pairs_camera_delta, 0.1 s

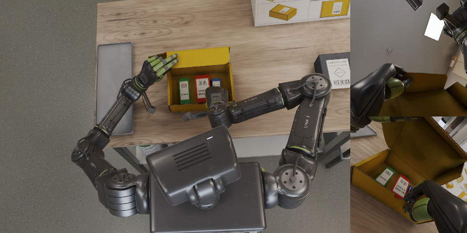R 134 -48 1334, 9 24 97, -6 -97 24, 0, tips 16 41 124, 25 52 124, 7 52 124, -10 43 56, -22 42 51. L -3 -189 1246, 83 -56 -8, 9 -2 100, 0, tips 25 -66 117, 22 -77 126, 4 -68 133, -11 -43 56, -22 -42 51. Base. Camera 2179, -10 -32 -94

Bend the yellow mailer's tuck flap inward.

R: position x=+3 y=+5 z=+13 rotation rx=-0.9 ry=+0.6 rz=-0.1 thumb thumb_x=+5 thumb_y=+36 thumb_z=-21 index index_x=-6 index_y=-17 index_z=-9 middle middle_x=-2 middle_y=-17 middle_z=-10 ring ring_x=+0 ring_y=+0 ring_z=+0 little little_x=+0 little_y=+0 little_z=+0 | L: position x=+1 y=-2 z=+0 rotation rx=-10.3 ry=-0.5 rz=+1.3 thumb thumb_x=+0 thumb_y=+3 thumb_z=-1 index index_x=+0 index_y=-3 index_z=+0 middle middle_x=+1 middle_y=-3 middle_z=-1 ring ring_x=+0 ring_y=+0 ring_z=+0 little little_x=+1 little_y=+1 little_z=+1 | base forward=+0 left=+0 turn_left=+0.0
